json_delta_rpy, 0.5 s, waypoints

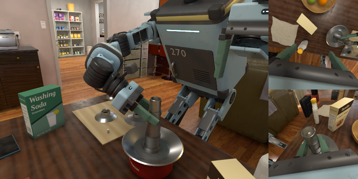R 498 192 169, -48 69 -53, 82 57 0, 35. L 464 386 327, 0 0 -100, 0 -100 0, 110. Camera 798 474 407, -57 -74 -36, -79 61 3

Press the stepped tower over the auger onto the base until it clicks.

{"right": {"position": {"x": 0.4, "y": 0.5, "z": -11.5}, "grip": 0.21}, "left": {"position": {"x": -0.4, "y": 0.0, "z": 0.3}}}
